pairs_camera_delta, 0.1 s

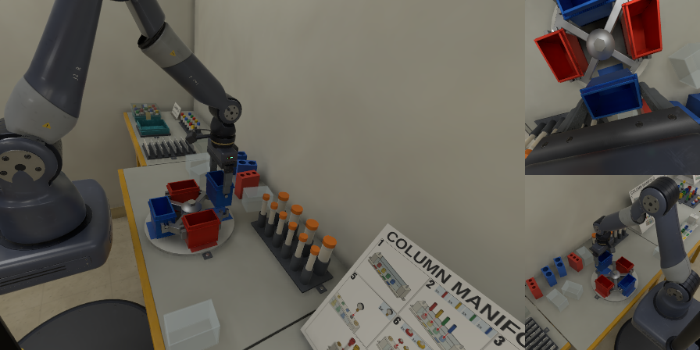R -131 16 775, -15 85 50, -50 -50 70, 93. Base. Camera 1363, 15 -85 -50

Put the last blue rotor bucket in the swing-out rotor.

position x=-2 y=+7 z=+4 grip=-6 | base forward=+0 left=+0 turn_left=+0.0
